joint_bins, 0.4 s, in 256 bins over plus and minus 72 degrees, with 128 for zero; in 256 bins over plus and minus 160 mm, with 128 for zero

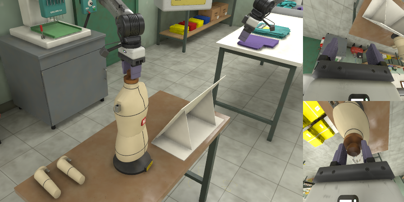R joints 94 45 -109 56 101 -78 -102, 644 -458 442, 0 0 -100, -93 -37 0, 41. L joints 94 59 -107 129 101 -68 -66, 358 204 440, -21 -27 -94, 76 -65 2, 78. Torso joints 528. Base. Camera 1520 -664 877, -81 26 -53, 29 96 3

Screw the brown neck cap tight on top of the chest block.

129 129 129 129 127 127 65 76 129 128 129 128 129 127 128 211 124 128 128 128
